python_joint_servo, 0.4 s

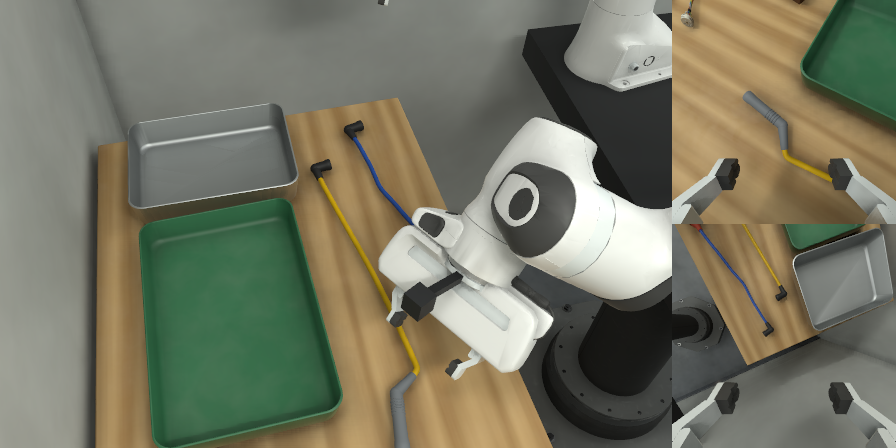R joints -59 -15 71 132 39 42 94, 590 -215 1047, 24 25 -94, 93 -32 15, 80. L joints -14 17 27 135 -96 34 -50, 589 262 873, 55 36 -75, 54 -84 0, 79. Camera 747 632 1557, -9 -63 -77, -99 17 -2
right.servo_j([-1.036, -0.257, 1.241, 2.300, 0.679, 0.729, 1.639])
right.gripper.move(0.080)
left.servo_j([-0.240, 0.291, 0.475, 2.359, -1.673, 0.602, -0.879])
left.gripper.move(0.079)

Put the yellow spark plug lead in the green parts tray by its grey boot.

right.servo_j([-1.034, -0.259, 1.238, 2.301, 0.681, 0.730, 1.638])
left.servo_j([-0.193, 0.447, 0.400, 2.259, -1.737, 0.655, -0.791])
left.gripper.move(0.050)
